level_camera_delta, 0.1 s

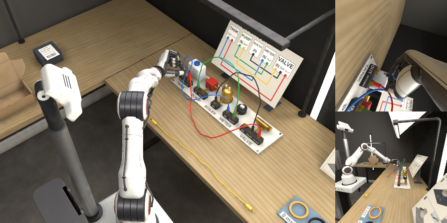R 45 1273 1417, 87 38 31, -33 -2 95, 0, tips 25 53 154, 27 78 156, 9 64 89, -15 62 79, -32 60 72. Base. Camera 1373, -2 75 66, 100 3 0

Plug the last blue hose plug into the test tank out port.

R502511500499500501500t504524486i504477485m500500500r500500499l501500500 B500500500
